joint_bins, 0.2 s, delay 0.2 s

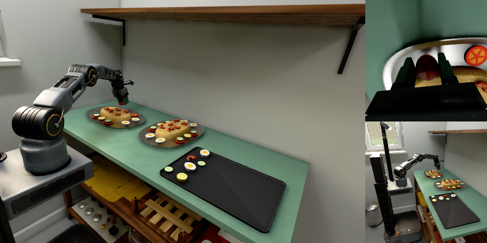R joints -28 61 44 -10 58 -149, 673 298 76, 33 1 -94, 4 -100 1, 44. Torso joints 471. Base. Camera -202 -759 495, 78 50 -38, 57 -82 8

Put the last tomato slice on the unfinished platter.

128 129 127 128 128 128 116 128 128 128 128
